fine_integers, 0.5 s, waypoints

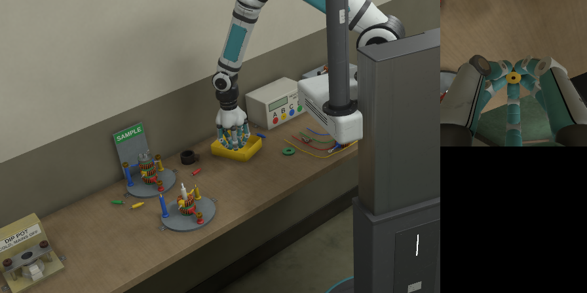R 360 384 137, 1 -1 -100, -90 -43 0, 17, tips 0 -17 146, 16 -5 147, 9 14 147, -10 13 146, -16 -5 146. Base. Camera -1180 730 1078, 84 -16 -51, -27 -95 -14
35978,38400,13749,26574,-16706,143,1738,0,-1664,14646,1552,-525,14661,949,1376,14675,-1001,1338,14621,-1621,-549,14603,0,0,0

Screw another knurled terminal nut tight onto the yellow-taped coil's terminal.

30241,52071,12746,28895,-12427,13,249,0,-1079,14367,865,-307,14331,459,692,14268,-528,773,14321,-959,-430,14300,-6,-13,0
